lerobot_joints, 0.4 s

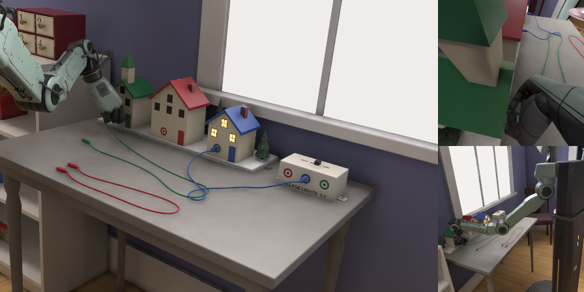R joints -48 46 61 -25 -101 135, 634 466 819, 34 41 -85, 14 -91 -38, 0, tips 19 44 128, 24 67 132, 8 53 77, -14 52 68. Torso joints 536. Base. Camera -141 -1081 1347, 59 73 -33, 79 -60 9
{"j1.pos": -47.8, "j2.pos": 45.7, "j3.pos": 60.7, "j4.pos": -25.0, "j5.pos": -100.8, "j6.pos": 134.9, "grip.pos": 0, "thumb_x.pos": 19.4, "thumb_y.pos": 43.7, "thumb_z.pos": 128.5, "index_x.pos": 24.4, "index_y.pos": 66.9, "index_z.pos": 132.0, "middle_x.pos": 8.0, "middle_y.pos": 53.5, "middle_z.pos": 76.5, "ring_x.pos": -13.6, "ring_y.pos": 51.6, "ring_z.pos": 68.1, "t1.pos": 535.6, "forward.pos": 0.0, "left.pos": 0.0, "turn_left.pos": 0.0}

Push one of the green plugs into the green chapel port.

{"j1.pos": -47.7, "j2.pos": 45.8, "j3.pos": 60.5, "j4.pos": -25.0, "j5.pos": -100.7, "j6.pos": 134.9, "grip.pos": 11, "thumb_x.pos": 22.5, "thumb_y.pos": 32.9, "thumb_z.pos": 129.4, "index_x.pos": 22.5, "index_y.pos": 79.3, "index_z.pos": 130.8, "middle_x.pos": 8.0, "middle_y.pos": 52.5, "middle_z.pos": 85.5, "ring_x.pos": -13.5, "ring_y.pos": 48.8, "ring_z.pos": 79.5, "t1.pos": 535.7, "forward.pos": -0.1, "left.pos": 0.0, "turn_left.pos": 0.0}
